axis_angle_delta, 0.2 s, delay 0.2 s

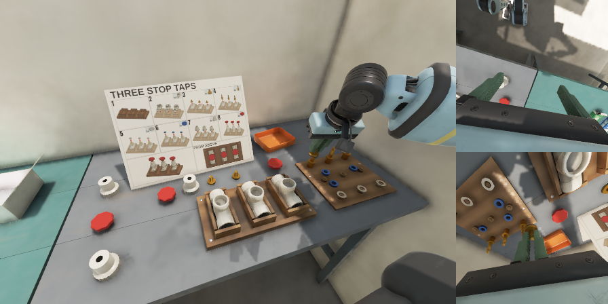R 510 -428 931, 32 -13 -94, 38 92 1, 10. L 348 260 996, 0 0 -100, 0 100 0, 110. Base. Camera 216 -32 1247, 73 -29 -62, -38 -93 0

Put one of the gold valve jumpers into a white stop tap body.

right position: 0.1 0.0 0.0; rotation: -0.45 0.89 0.07 0.1; gripper: 0.0
left position: 0.1 0.0 0.0
base: -1.5 2.6 -4.6
